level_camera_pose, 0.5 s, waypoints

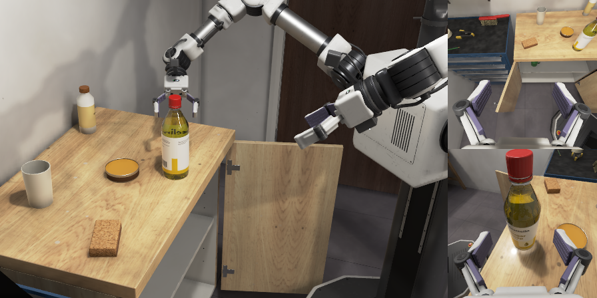R -116 716 1457, 5 44 -90, -100 0 -5, 96. L 161 477 914, -76 63 18, 30 9 95, 96. Camera 1745, 2 49 87, 100 -3 0
R471679614505544410400500495096 L540619479424563518530509595096

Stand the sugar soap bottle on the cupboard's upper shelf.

R473690592505544410400500495096 L540620478424562518530509595096
